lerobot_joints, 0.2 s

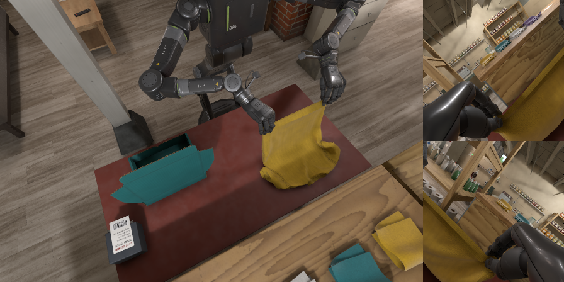R joints 63 50 -69 117 26 -54 57, 537 -135 218, 40 14 -91, 86 29 42, 0, tips 16 41 124, 23 52 126, 7 51 127, -13 47 121, -28 49 110. L joints 77 53 -86 117 25 -49 67, 536 139 218, 39 -14 -91, -86 30 -42, 0, tips 16 -40 125, 22 -54 127, 5 -50 126, -13 -47 122, -28 -49 109. Torso joints 339. Base. Camera 852 -498 932, -45 17 -88, 44 90 -5
{"right_j1.pos": 62.6, "right_j2.pos": 50.3, "right_j3.pos": -68.8, "right_j4.pos": 116.5, "right_j5.pos": 25.6, "right_j6.pos": -54.1, "right_j7.pos": 57.0, "right_grip.pos": 0, "right_thumb_x.pos": 15.7, "right_thumb_y.pos": 41.2, "right_thumb_z.pos": 124.5, "right_index_x.pos": 23.0, "right_index_y.pos": 52.0, "right_index_z.pos": 125.9, "right_middle_x.pos": 6.8, "right_middle_y.pos": 50.7, "right_middle_z.pos": 127.4, "right_ring_x.pos": -12.6, "right_ring_y.pos": 47.0, "right_ring_z.pos": 121.5, "right_little_x.pos": -27.6, "right_little_y.pos": 48.9, "right_little_z.pos": 109.6, "left_j1.pos": 76.6, "left_j2.pos": 53.1, "left_j3.pos": -85.9, "left_j4.pos": 116.5, "left_j5.pos": 25.1, "left_j6.pos": -49.1, "left_j7.pos": 66.9, "left_grip.pos": 0, "left_thumb_x.pos": 16.3, "left_thumb_y.pos": -39.9, "left_thumb_z.pos": 125.3, "left_index_x.pos": 21.6, "left_index_y.pos": -53.6, "left_index_z.pos": 126.6, "left_middle_x.pos": 5.0, "left_middle_y.pos": -50.2, "left_middle_z.pos": 125.9, "left_ring_x.pos": -12.7, "left_ring_y.pos": -47.0, "left_ring_z.pos": 121.7, "left_little_x.pos": -27.8, "left_little_y.pos": -48.6, "left_little_z.pos": 109.4, "t1.pos": 339.4, "forward.pos": 0.0, "left.pos": 0.0, "turn_left.pos": 0.0}

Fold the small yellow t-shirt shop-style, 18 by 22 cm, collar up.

{"right_j1.pos": 57.5, "right_j2.pos": 52.3, "right_j3.pos": -69.5, "right_j4.pos": 121.4, "right_j5.pos": 20.7, "right_j6.pos": -55.2, "right_j7.pos": 59.8, "right_grip.pos": 0, "right_thumb_x.pos": 19.8, "right_thumb_y.pos": 76.3, "right_thumb_z.pos": 105.4, "right_index_x.pos": 19.0, "right_index_y.pos": 32.9, "right_index_z.pos": 116.5, "right_middle_x.pos": 4.8, "right_middle_y.pos": 36.8, "right_middle_z.pos": 119.6, "right_ring_x.pos": -12.6, "right_ring_y.pos": 47.3, "right_ring_z.pos": 121.6, "right_little_x.pos": -27.5, "right_little_y.pos": 49.3, "right_little_z.pos": 109.5, "left_j1.pos": 71.8, "left_j2.pos": 55.1, "left_j3.pos": -86.3, "left_j4.pos": 121.4, "left_j5.pos": 19.9, "left_j6.pos": -50.7, "left_j7.pos": 69.7, "left_grip.pos": 0, "left_thumb_x.pos": 19.6, "left_thumb_y.pos": -78.1, "left_thumb_z.pos": 104.9, "left_index_x.pos": 18.9, "left_index_y.pos": -31.1, "left_index_z.pos": 116.1, "left_middle_x.pos": 4.9, "left_middle_y.pos": -39.0, "left_middle_z.pos": 120.1, "left_ring_x.pos": -12.7, "left_ring_y.pos": -47.2, "left_ring_z.pos": 121.7, "left_little_x.pos": -27.7, "left_little_y.pos": -48.6, "left_little_z.pos": 109.4, "t1.pos": 339.4, "forward.pos": 0.0, "left.pos": 0.1, "turn_left.pos": 0.0}
